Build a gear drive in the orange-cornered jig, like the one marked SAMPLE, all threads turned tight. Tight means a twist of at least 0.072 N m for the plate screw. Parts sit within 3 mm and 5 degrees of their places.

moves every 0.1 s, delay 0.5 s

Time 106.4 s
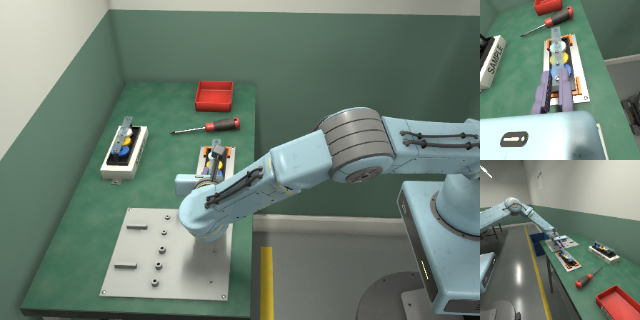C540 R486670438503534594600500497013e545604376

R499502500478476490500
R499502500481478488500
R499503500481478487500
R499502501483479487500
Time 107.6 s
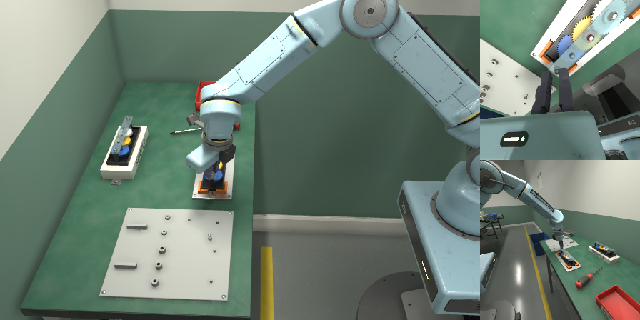C540 R485672438489599509557499582013e558575440

hold
R500500500
hold
hold
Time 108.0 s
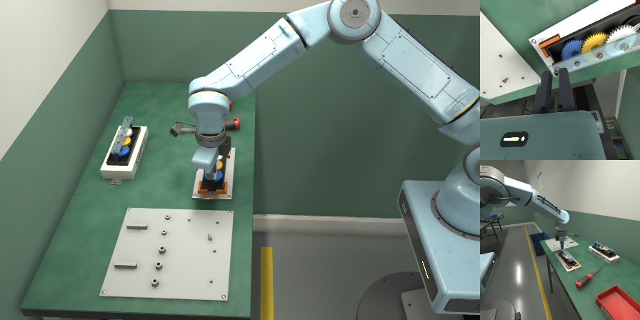C540 R484673438499600500524500597013e556585455

hold
hold
R501501500500522500500
R501501500500543500500
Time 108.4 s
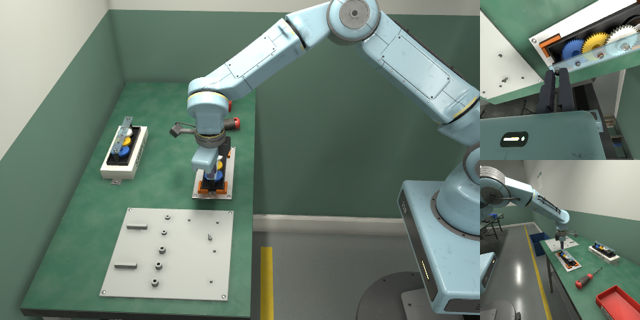C540 R484673438500600500524500597008e555585455

R501502499501551500500
R502502499501551500500
R501502499500553500500
R501502498500553500500
R500502498500553500500e499495488
R500502498500554500500
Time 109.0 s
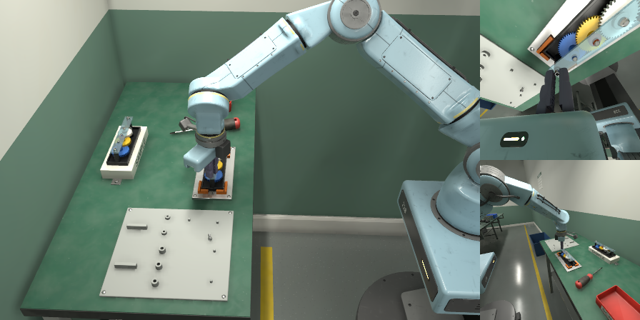C540 R485673438499600500568500573008e555583451

R500502498500555500500
R499502498500555500500
R499502498500555500500
R499502499500556499500
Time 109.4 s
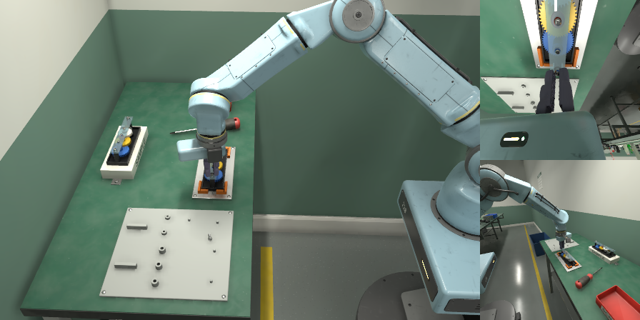C540 R485673437499600500600501501008e555580446

R498502499500557499500
R498502499500559500500
R498502500500559500500
R498502500499558499500
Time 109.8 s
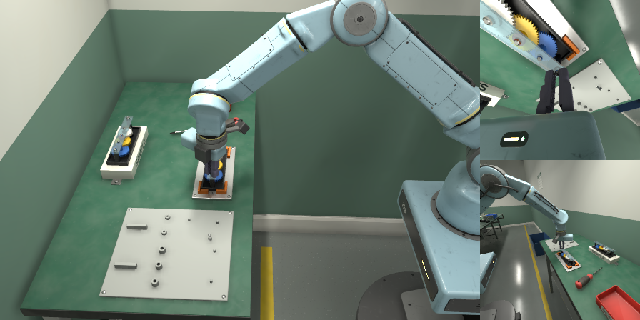C540 R485673437499600500575501434008e554578441

R498502500499557499500
R498502501500559500500
R498502501500558500500e497503484
R499502501500557500500
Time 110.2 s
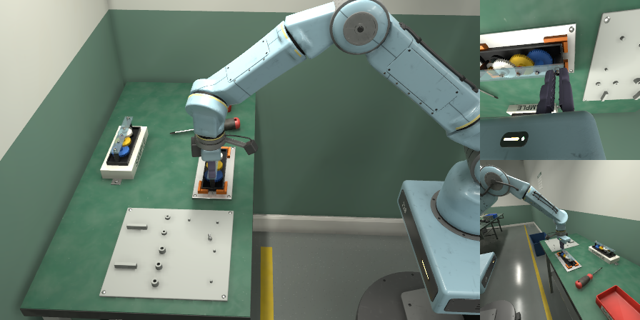C540 R484673436498600501497501400008e553577432

R499502502500557500500
R500502502499558500500
R500502502499558500500
R501502502500558500500
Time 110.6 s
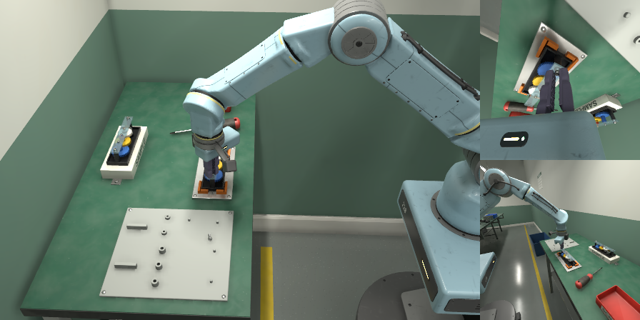C540 R484673437499600501421500439008e551578424

R501502501500557500500
R501502501499558500500
R501502501499559500500
R502502500500557500500
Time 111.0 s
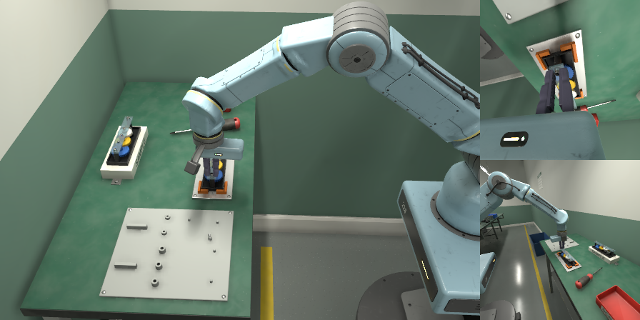C540 R483673438499600500406499533008e550580414

R502502500500558500500
R502502499500559500500
R502502499500553500500
R501502499500532500500
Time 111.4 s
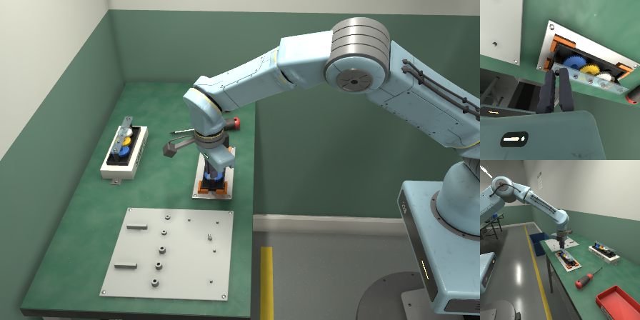C540 R484673438499600500455499589008e548582407

R500502500500510500510
R500502500500501500506
hold
hold
